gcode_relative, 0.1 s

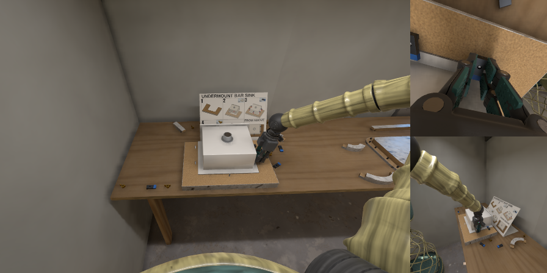R 626 -501 916, 5 16 -99, -96 28 0, 17. Base. Head -19 41. Camera 130 -28 1610, 71 -24 -66, -32 -95 0

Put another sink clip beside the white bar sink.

G91 G1 X-0.3 Y0.2 Z-3.0 A0.0 B0.0 C0.0 S0.0
